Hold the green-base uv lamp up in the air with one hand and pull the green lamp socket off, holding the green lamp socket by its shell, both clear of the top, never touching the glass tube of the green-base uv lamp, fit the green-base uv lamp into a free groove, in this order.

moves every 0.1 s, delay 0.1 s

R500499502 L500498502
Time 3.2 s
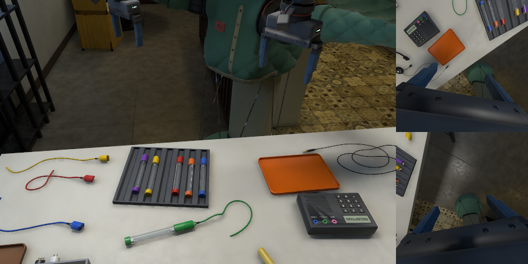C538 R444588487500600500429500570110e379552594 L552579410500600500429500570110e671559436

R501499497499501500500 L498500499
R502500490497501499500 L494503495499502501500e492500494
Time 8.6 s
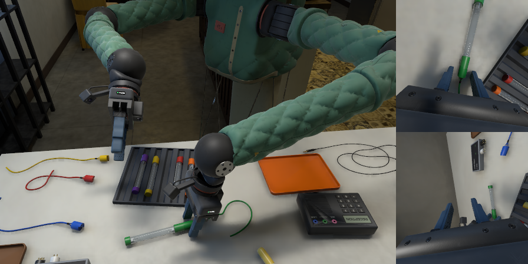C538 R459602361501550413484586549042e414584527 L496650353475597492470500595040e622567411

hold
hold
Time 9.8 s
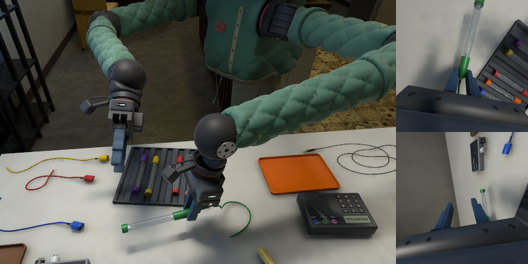C538 R460607356500549413485586549042e417587524 L496636353475597492470500595018e623563412

R501510492499501499500 L500462502
R500506495 L500473502
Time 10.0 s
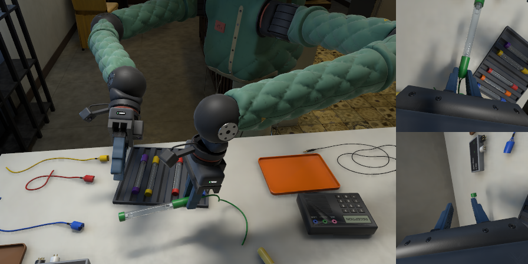C538 R460611352500549413485586548042e420590521 L496624353475597492470500595018e624559413

R500503497 L500482501
hold
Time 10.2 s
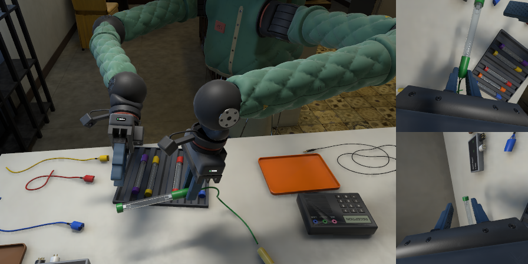C538 R460612351500549413486587548042e421590521 L496620353475597492470500595018e624558414

hold
L500498502
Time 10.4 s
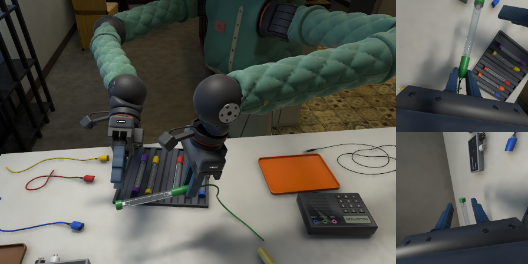C538 R460613351500549413486587548042e422591520 L496619353476597492470500595018e624558414

hold
hold
R500500498
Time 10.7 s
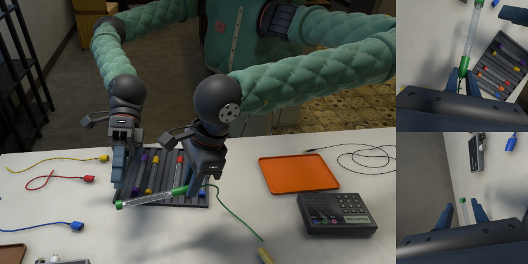C538 R460612351500548413486587548042e421590521 L496619353476597492470500595018e624558414

R500502494499500501500
R501505489
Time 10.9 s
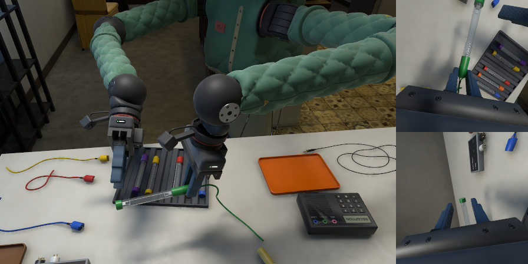C538 R460613350500548412486587548042e423591519 L496619353476597492470500595018e624558414

R501507486
R501507486
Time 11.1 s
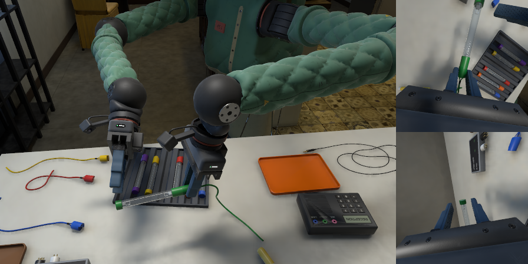C538 R459614348499548412485587547042e424591519 L496619353476597492470500595018e624558414

R500506489500500500500
R501503493 L500497502
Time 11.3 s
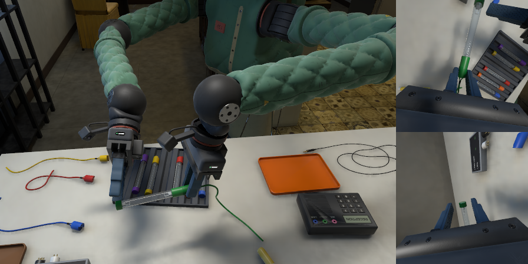C538 R460616344499548412485587548042e428592516 L496619353476597492470500595018e624558414

R500501497
hold
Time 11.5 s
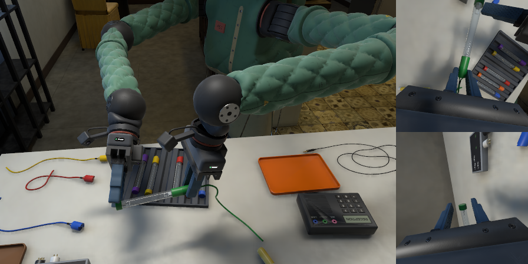C538 R460617342500548412485587548042e430593514 L496619353476597492470500595018e624558414

hold
R501498502500500500460
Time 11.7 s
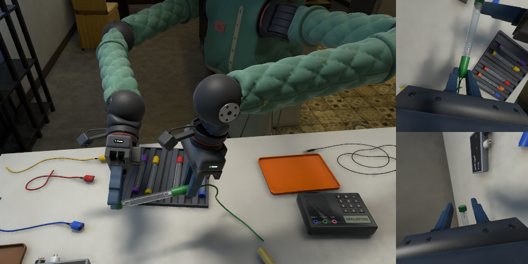C538 R460618341500548412485587548042e430593514 L496619353476597492470500595018e624558414

R501498502500500500460
R501498502500500500466
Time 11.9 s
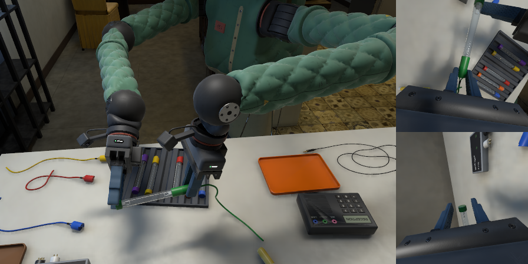C538 R460618341500548412485587548034e431593514 L496619353476597492470500595018e624558414

hold
hold
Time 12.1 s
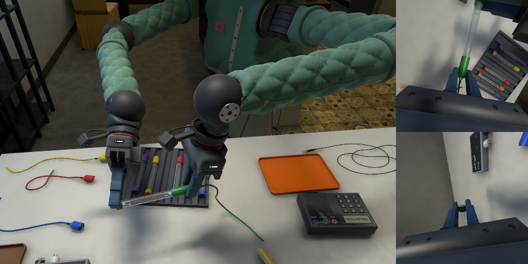C538 R460618341500548412485587548017e431593514 L496619353476597492470500595018e624558414

L501498502
L502498502
L504498503
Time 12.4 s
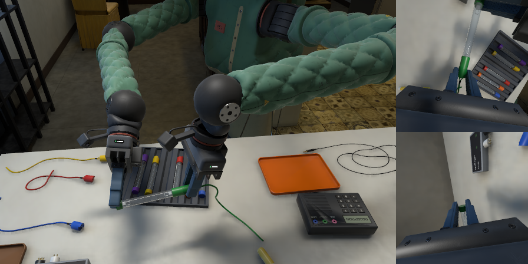C538 R460618341500548412485587548017e431593514 L496619353475597492470500595018e624558414

L507498504
L510498504
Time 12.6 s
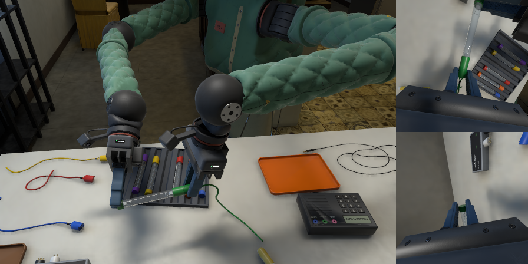C538 R460618341500548412485587548017e431593514 L497619353475597492470500595018e625558414

L512498505
L514498506500500499500
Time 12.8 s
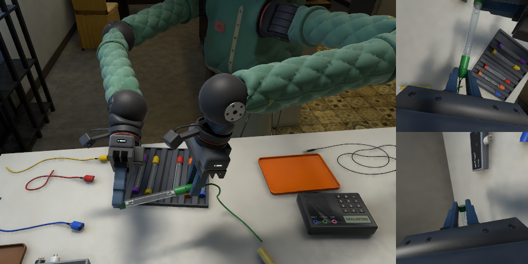C538 R461618341501548412485587548017e431593514 L499618354474596492470500596018e627559414

L515498506
L513498505
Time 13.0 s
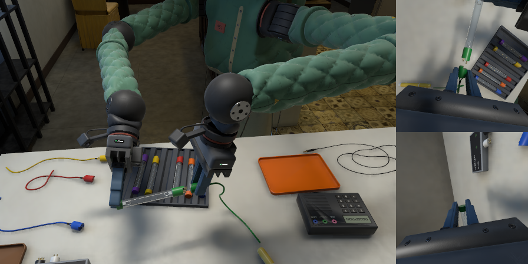C538 R460618341500548412485587548017e430593514 L501619354475597492470500595018e629559415

L510498505e501501500
L507498504
